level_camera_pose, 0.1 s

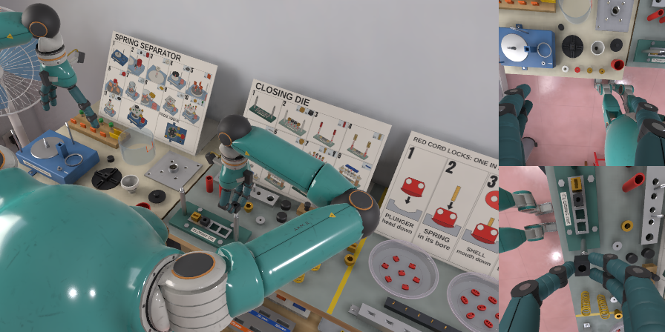R -15 830 710, 0 100 0, 56 0 83, 15, tips 0 -16 145, 12 16 147, -12 16 147. L -416 666 852, 0 100 0, 87 0 -49, 126, tips 0 75 145, 12 -74 147, -12 -74 147. Base. Camera 1794, 2 70 71, 100 -3 0
R496708427500600500556500583015t500500500i500500500m500500500 L396666463500600500587500451126t500500500i500500500m500500500 B500500500

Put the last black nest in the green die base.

R487710433500600500553500585000t500511495i500490496m500491497
